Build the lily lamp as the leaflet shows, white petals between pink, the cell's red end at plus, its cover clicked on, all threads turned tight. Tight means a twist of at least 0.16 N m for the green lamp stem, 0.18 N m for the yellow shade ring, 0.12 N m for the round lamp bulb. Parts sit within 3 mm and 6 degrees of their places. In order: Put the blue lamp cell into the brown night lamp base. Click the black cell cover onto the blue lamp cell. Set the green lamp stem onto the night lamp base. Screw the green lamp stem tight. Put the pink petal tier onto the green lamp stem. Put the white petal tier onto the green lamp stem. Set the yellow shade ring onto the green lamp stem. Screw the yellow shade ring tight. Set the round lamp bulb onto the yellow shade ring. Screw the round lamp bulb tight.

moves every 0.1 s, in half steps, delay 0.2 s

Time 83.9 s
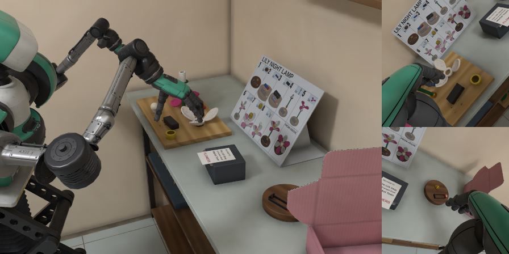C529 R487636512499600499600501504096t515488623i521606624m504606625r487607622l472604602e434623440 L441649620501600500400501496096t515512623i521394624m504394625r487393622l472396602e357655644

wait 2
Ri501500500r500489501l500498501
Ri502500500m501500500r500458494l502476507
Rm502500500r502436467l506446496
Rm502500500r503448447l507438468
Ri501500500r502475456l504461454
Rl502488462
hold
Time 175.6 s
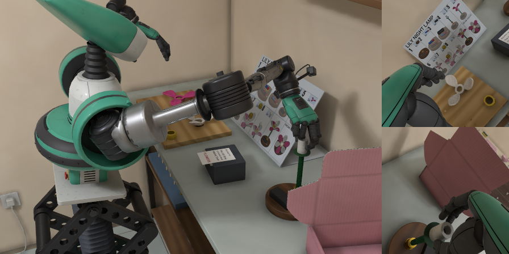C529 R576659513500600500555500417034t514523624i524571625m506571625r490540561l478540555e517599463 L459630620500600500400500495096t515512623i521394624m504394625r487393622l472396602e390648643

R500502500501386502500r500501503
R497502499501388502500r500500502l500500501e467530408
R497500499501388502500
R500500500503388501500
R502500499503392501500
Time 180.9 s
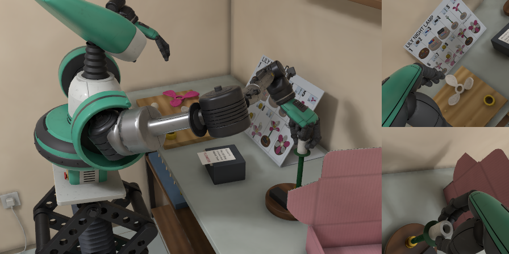C529 R575660513500600502569501428020t513529624i524564624m506564625r490543556l478541551e517602457 L458630620500600500400500495096t515512623i521394624m504394625r487393622l472396602e390648644

R502502499498588501500e506504581
R504502499498566501500
R504502499498536501500
hold
hold
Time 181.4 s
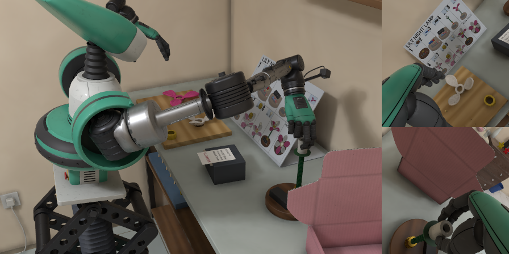C529 R576660513500600501511501401019t513530624i524564625m506564625r490543556l478541551e519603473 L458630620500600500400500495096t515512623i521394624m504394625r487393622l472396602e390648644

R504502499
hold
Rt503508498i499497499m500496499
R504498499t500499500i500499500m500499500
Ri500501500m500501500
R504498499t500499500i500502500m500502500
R502498499500494500500t501499500i500503500m500503500
R500498500500484500500t501498500i500504500m500503500
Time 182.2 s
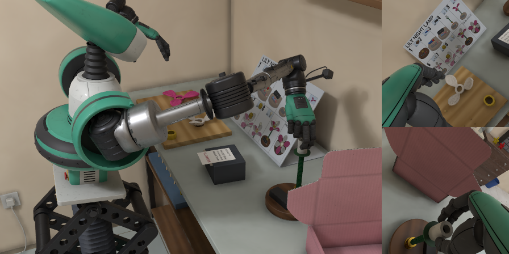C529 R576660513500600500509500400023t513527624i524564625m506565625r490543556l478541551e519604474 L458630620500600500400500495096t515512623i521394624m504394625r487393622l472396602e390648644

R500498500500462500500t501495500i500504500m500505500r500499504l500500502
R499498498500434500500t501496500i500504500l500499503e489476446
R499500498501410502500t501497500r500498507l501498506
R499500498501394502500
R498500501500388500500t501500500r500500503l500500503e477494400
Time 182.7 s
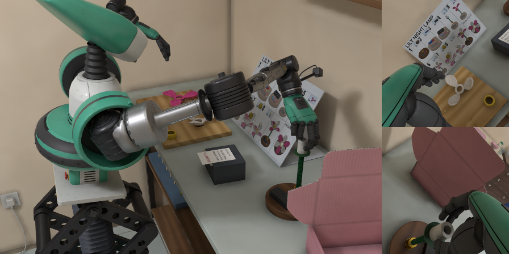C529 R576660513500600500541500409033t514523624i524570625m506571625r490542559l478541553e518601469 L459630620500600500400500495096t515512623i521394624m504394625r487393622l472396602e390648644

R498498501500384500500r500500502l500500502
R498500501500384500500r500500502
R499502498501382502500r500499503l501500502e466532400
R499500498501386502500r500500502
R499498498501390502500r500500501l501500501
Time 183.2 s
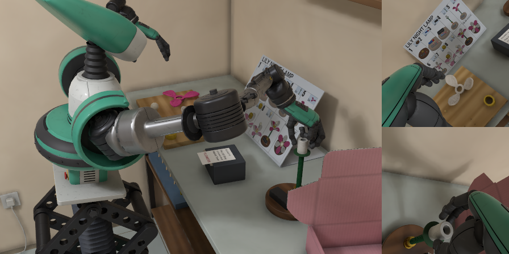C529 R575660514500600500599500484034t515522624i524571625m506571626r490541565l478539558e512601445 L458630620500600500400500495096t515512623i521394624m504394625r487393622l472396602e390648644

R500500500503394501500e482534456
R500500500503398501500
R502500499503400501500
R501500497503402503500
R501500497503408503500
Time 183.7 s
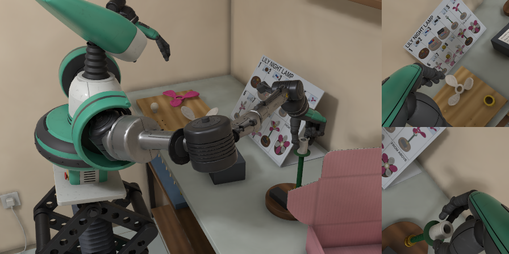C529 R575659514500600499572500569034t515522624i524571625m506571626r490541566l479539559e507609430 L458630619500600500400500495096t515512623i521394624m504394625r487393622l472396602e390648644

R500500500503428503500
R501500502503452501500e517506524
R500498500501476502500
R500498500500492500500
hold
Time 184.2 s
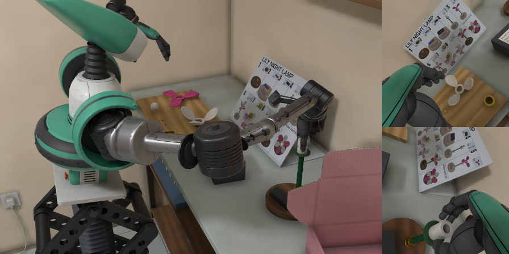C529 R576660513500600500519500598034t515522624i524571625m506571626r490541566l479539559e511615434 L459630620500600500400500495096t515512623i521394624m504394625r487393622l472396602e390648644

hold
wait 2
Rt500501501i500499501m501497500
Rt500507501i500493501m501495500
Rt500504500i500496500m500495500
Rt500506500i500493500m500494500
